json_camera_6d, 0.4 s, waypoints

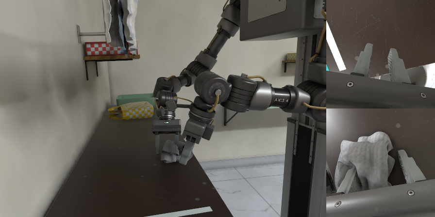R 16 163 869, 1 95 -31, -100 3 6, 60. L 62 136 642, -28 91 30, 30 -21 93, 28. Base. Camera 1162, -4 -98 -20
{"right": {"position": [0.016, 0.163, 0.869], "rotation": [-0.064, -0.309, -0.949, -0.998, 0.029, 0.058], "gripper": 0.060}, "left": {"position": [0.062, 0.136, 0.642], "rotation": [-0.909, -0.355, 0.218, 0.304, -0.210, 0.929], "gripper": 0.028}, "base": [0.000, 0.000, 0.000]}

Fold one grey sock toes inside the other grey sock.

{"right": {"position": [0.017, 0.164, 0.869], "rotation": [-0.057, -0.311, -0.949, -0.998, 0.031, 0.050], "gripper": 0.098}, "left": {"position": [0.062, 0.136, 0.642], "rotation": [-0.909, -0.355, 0.218, 0.304, -0.210, 0.929], "gripper": 0.028}, "base": [0.000, 0.000, 0.000]}
